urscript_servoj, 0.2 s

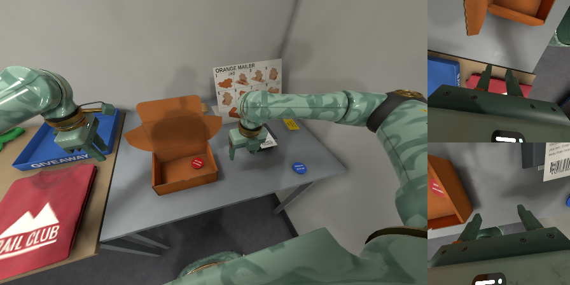R joints 88 50 -90 118 113 -105 101, 422 -210 122, 1 -1 -100, 0 -100 1, 79. L joints 87 47 -74 101 127 -124 6, 498 241 194, 0 0 -100, -100 -1 0, 30. Torso joints 316. Base. Head -16 49. Camera 150 -21 548, 63 -18 -76, -27 -96 0
servoj([1.5283, 0.8798, -1.5723, 2.0658, 1.9658, -1.8241, 1.7695]) # right
rq_move(73) # right
servoj([1.5215, 0.8147, -1.2915, 1.7635, 2.2143, -2.1559, 0.1075]) # left
rq_move(185) # left
set_torso([0.316])
set_base([0.000, 0.000, 0.0000])
set_head([-0.2722, 0.8575])

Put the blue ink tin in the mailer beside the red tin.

servoj([1.5025, 1.0606, -1.5555, 2.1232, 1.9561, -1.8076, 1.6398]) # right
set_base([0.000, 0.000, 0.0001])
